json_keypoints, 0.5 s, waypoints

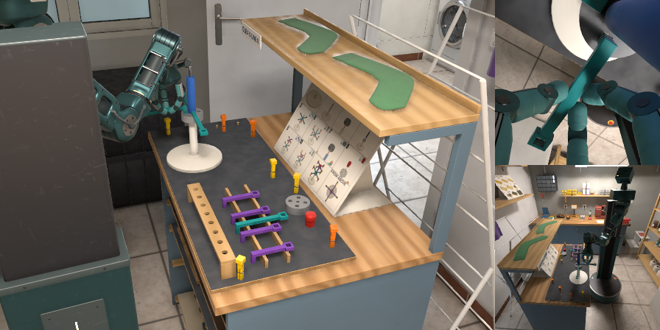R 456 -341 204, 6 -1 -100, -100 4 -6, 12, tips 0 -18 153, 11 6 151, -10 6 152. Base. Camera -940 -53 834, 80 -32 -51, -36 -93 1
{"arm": {"points": [448.8, -339.8, 323.6, 472.0, -342.0, 204.8, 440.4, -340.8, 202.8], "thumb": [0.0, -18.3, 152.6], "index": [11.0, 6.3, 151.4], "middle": [-9.9, 5.7, 151.8]}, "base": [0.0, 0.0, 0.000]}

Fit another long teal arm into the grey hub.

{"arm": {"points": [448.6, -343.5, 317.9, 466.0, -342.5, 198.7, 446.1, -341.8, 197.5], "thumb": [0.0, -10.4, 149.0], "index": [10.4, 2.3, 150.5], "middle": [-6.7, 0.1, 150.1]}, "base": [0.1, 0.0, 0.000]}
